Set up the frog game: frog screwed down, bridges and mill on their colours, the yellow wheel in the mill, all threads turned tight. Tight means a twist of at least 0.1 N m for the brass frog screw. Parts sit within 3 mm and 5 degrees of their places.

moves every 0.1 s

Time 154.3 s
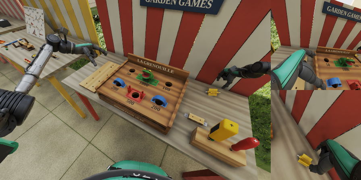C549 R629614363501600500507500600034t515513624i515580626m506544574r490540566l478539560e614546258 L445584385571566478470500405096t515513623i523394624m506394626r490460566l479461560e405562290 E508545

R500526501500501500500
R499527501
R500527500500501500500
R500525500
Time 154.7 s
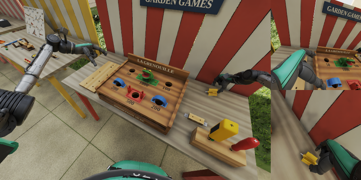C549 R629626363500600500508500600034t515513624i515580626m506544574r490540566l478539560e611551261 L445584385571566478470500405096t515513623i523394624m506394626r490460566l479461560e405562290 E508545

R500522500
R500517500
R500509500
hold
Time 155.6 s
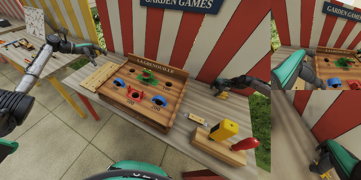C549 R629632363500600500509500600034t515513624i515580626m506544574r490540566l478539560e608554263 L445584385571566478470500405096t515513623i523394624m506394626r490460566l479461560e405562290 E508545

R503474498500501500500
R508475496500502500500
R518478492500507500500
R527482489500512500500e511486487
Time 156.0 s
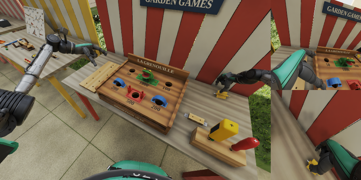C549 R633621361501600500514500599034t515513624i515580626m506544574r490540566l478539560e613549258 L445584385571566478470500405096t515513623i523394624m506394626r490460566l479461560e405562290 E508545

R527486488500512500500e510488490
R521491491500510500500
R511495495
hold
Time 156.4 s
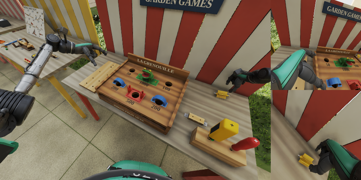C549 R642617357501600500527500596034t515513624i515580626m506544574r490540566l478539560e616545255 L445584385571566478470500405096t515513623i523394624m506394626r490460566l479461560e405562290 E508545

R500499500500500500500
R499500500
hold
hold
R499511500
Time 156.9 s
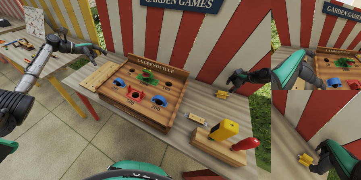C549 R642617357501600500527500596034t515513624i515580626m506544574r490540566l478539560e616545255 L445584385571566478470500405096t515513623i523394624m506394626r490460566l479461560e405562290 E508545

R498522500
R498528500
R499528500
R499525499
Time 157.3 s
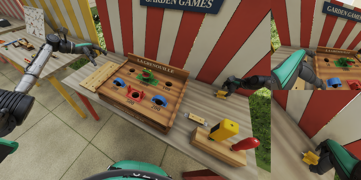C549 R641629357500600500527500596034t515513624i515580626m506544574r490540566l478539560e613550258 L445584385571566478470500405096t515513623i523394624m506394626r490460566l479461560e405562290 E508545

R499520499
R500511500
hold
hold
hold
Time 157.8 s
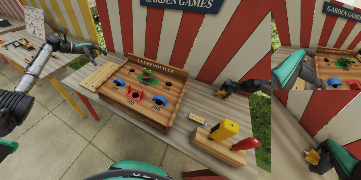C549 R641633357500600500527500596034t515513624i515580626m506544574r490540566l478539560e611553260 L445584385571566478470500405096t515513623i523394624m506394626r490460566l479461560e405562290 E508545

hold
Rt501504500i500497500
Rt501506500i500495500
Rt500506500i500495500
Rt500504500i500494500
Rt500503500i500494500
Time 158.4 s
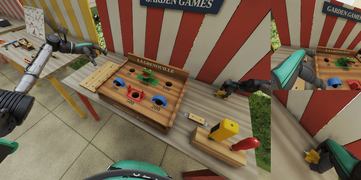C549 R641633357501600500527500596026t515519624i515575626m506544574r490540566l478539560e611553260 L445584385571566478470500405096t515513623i523394624m506394626r490460566l479461560e405562290 E508545

Rt500503500i500494500
Rt500503500i500494500
Rt500504500i500494499
Rt500504500i500494499
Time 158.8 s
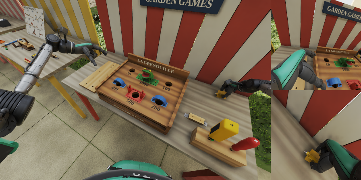C549 R641633357501600500527500596019t515522624i515568626m506544574r490540566l478539560e611553260 L445584385571566478470500405096t515513623i523394624m506394626r490460566l479461560e405562290 E508545

Rt500504500i500494500
Rt500504500i500497500
Rt500504500i500496500
Rt499499500i500495500
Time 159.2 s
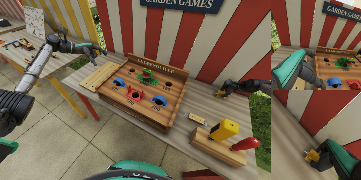C549 R641633357501600500527500596012t515526624i516563625m506544574r490540566l478539560e611553260 L445584385571566478470500405096t515513623i523394624m506394626r490460566l479461560e405562290 E508545

Rt500498500i500498500
Rt500506498i500495498r500500499
Rt501515496i501491496m500500497r500500497l501500497
Rt502520495i502486495
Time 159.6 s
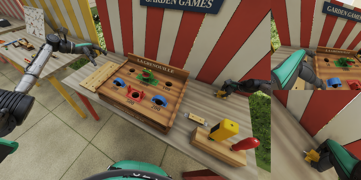C549 R641633357500600500527500596009t515527624i516560624m506544574r490540565l479539559e611553259 L445584385571566478470500405096t515513623i523394624m506394626r490460566l479461560e405562290 E508545

Rm500500497r500500497
Rt501513497m500500497r500500497l501500498
Rm500500497r500500497l501500498
Ri502488496m500500497r500500497l500500498
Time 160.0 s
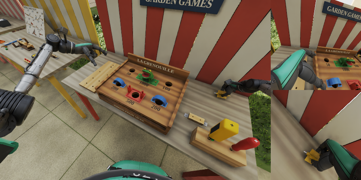C549 R641633357500600500527500596005t515531623i516558624m506544570r490540561l479539556e611553259 L445584385571566478470500405096t515513623i523394624m506394626r490460566l479461560e405562290 E508545

Rm500500497r500500497l500500498
hold
Rm500500497r500501497l500501498
hold
Rm500500497l500501498
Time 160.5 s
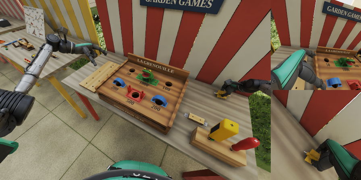C549 R641633357500600500527500596005t515531623i516558624m506544565r491541557l479540552e611553259 L445584385571566478470500405096t515513623i523394624m506394626r490460566l479461560e405562290 E508545

hold
Rt502512497m500501498r499501499l500501499
R500498500
hold
Rr500502499
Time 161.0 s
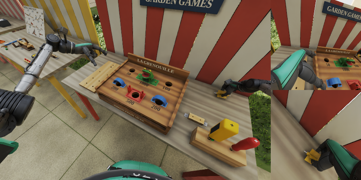C549 R641633357501600500527500596005t516531623i516558624m507545563r490541556l478541551e611553259 L445584385571566478470500405096t515513623i523394624m506394626r490460566l479461560e405562290 E508545

R500494499
R500485499
R499475500
R497468499
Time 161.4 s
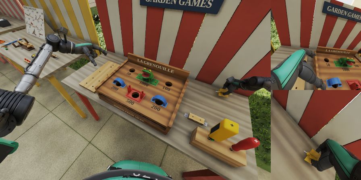C549 R641627357501600500527500596005t516531623i516558624m507545563r490543556l478541551e613551257 L445584385571566478470500405096t515513623i523394624m506394626r490460566l479461560e405562290 E508545

R495460499501501500500e514479487
R493453499502502500500e514476485
R492448499502502499500
R491445498501502499500
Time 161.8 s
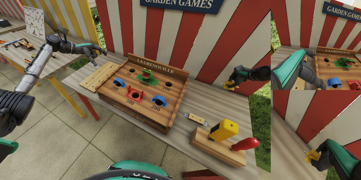C549 R638608357502600503530497595005t516531623i516558624m507545563r490543556l478541551e619542251 L445584385571566478470500405096t515513623i523394624m506394626r490460566l479461560e405562290 E508545

R487447498501502500500
R480450498502502500500
R470459497502502499500
R458472495502502499500
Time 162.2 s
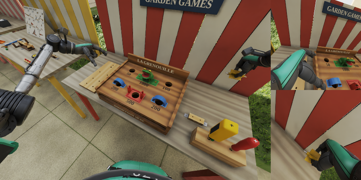C549 R630588356503600505533494594005t516531623i516558624m507545563r490543556l478541551e622536245 L445584385571566478470500405096t515513623i523394624m506394626r490460566l479461560e405562290 E508545

R450485494502502499500
R446494494502502500500e500498501
R445499493501502500500e499498504
R445500493501502499500
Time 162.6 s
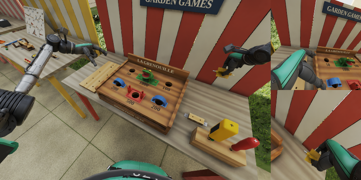C549 R607584353505600509536490593005t516531623i516558624m507545563r490543556l478541551e622534244 L445584385571566478470500405096t515513623i523394624m506394626r490460566l479461560e405562290 E508545

R445500494501502499500
R445500494502502500500
R445500493502502500500
R445500493502502499500e489502523
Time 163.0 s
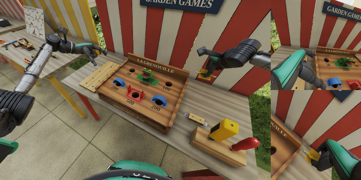C549 R584584351506599512539487591005t516531623i516558624m507545563r490543556l478541551e620536251 L445584385571566478470500405096t515513623i523394624m506394626r490460566l479461560e405562290 E508545

R445500494501502499500
R445499494501502499500
R445500493501502499500
R445500493502502499500e475506532
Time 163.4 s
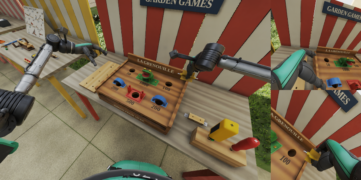C549 R560584348508599514541484590005t516531623i516558624m507545563r490543556l478541551e612539264 L445584385571567478470500405096t515513623i523394624m506394626r490460566l479461560e405562290 E508545

R446500493502502499500e471504533
R445499493502502499500e467504533
R445500493502502500500e463505532
R445500494502502500500e460505530
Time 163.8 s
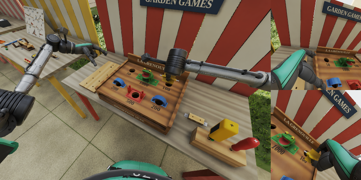C549 R536584345510598517544481588005t516531623i516558624m507545563r490543556l478541551e598541278 L445584385571567478470500405096t515513623i523394624m506394626r490460566l479461560e405562290 E508545

R446500494502502499500e456506528
R446499493502502499500e453505525
R446501492501502499500e451505521
R448502493502502499500e451506516
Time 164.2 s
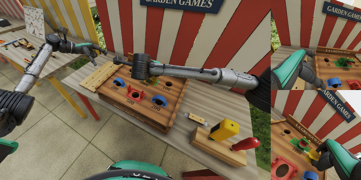C549 R513584343512598519547478586005t516531623i516558624m507545563r490543556l478541551e578543289 L445584385571566478470500405096t515513623i523394624m506394626r490460566l479461560e405562290 E508545

R457509494502502499500e457507510
R469519496502502499500e468510505
R481525497e479512501
R490525498501501500500e487512499
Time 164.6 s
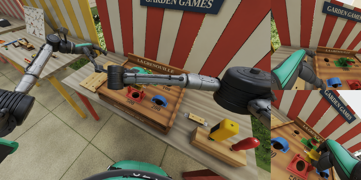C549 R499591341514597521549475584005t516531623i516558624m507545563r490543556l478541551e564547292 L445584385571566478470500405096t515513623i523394624m506394626r490460566l479461560e405562290 E508545

R495517499e493508499
R497508499501500500500e497504500
Re500501500
hold
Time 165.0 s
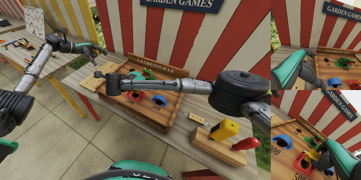C549 R497596341514596522549474583005t516531623i516558624m507545563r490543556l478541551e561549291 L445584385571566478470500405096t515513623i523394624m506394626r490460566l479461560e405562290 E508545

hold
hold
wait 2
R501501500
R501503501499501499500
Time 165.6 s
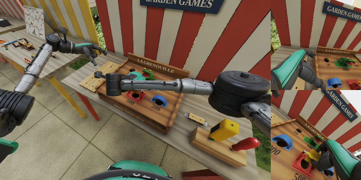C549 R497597341514597522549474583005t516531623i516558624m507545563r490543556l478541551e561549291 L445584385571566478470500405096t515513623i523394624m506394626r490460566l479461560e405562290 E508545

R501504502499501498500
R500504502499501497500
R500504502499500498500
R500503501499500499500
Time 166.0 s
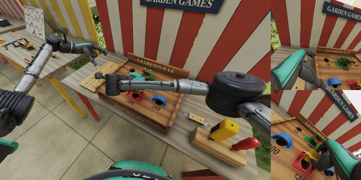C549 R497599342518596520549474583005t516531623i516558624m507545563r490543556l478541551e560550291 L445584385571566478470500405096t515513623i523394624m506394626r490460566l479461560e405562290 E508545

R500503500
R500502499
R500502500
R500503500
